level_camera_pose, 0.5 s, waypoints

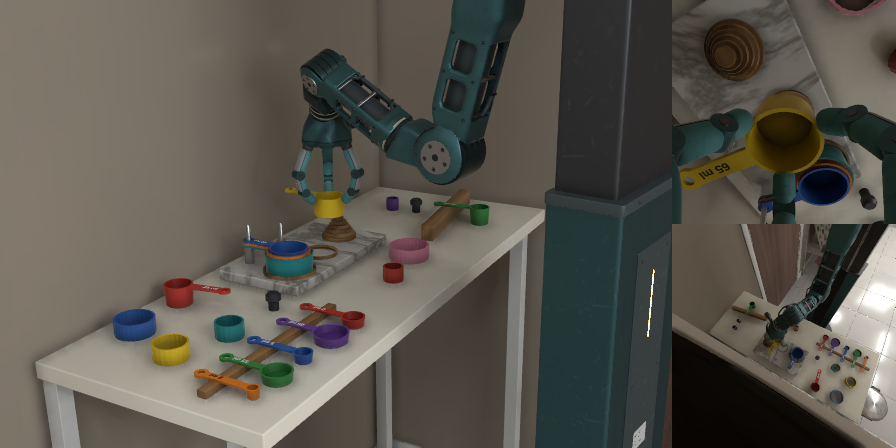R -27 460 1575, 0 100 1, 1 1 -100, 53, tips 0 -35 152, 31 18 152, -31 18 152. Base. Camera 590, -1 31 95, 100 3 0
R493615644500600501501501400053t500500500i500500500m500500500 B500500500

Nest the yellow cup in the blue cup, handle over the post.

R476617619500600500504500400039t500507498i490495497m510495497
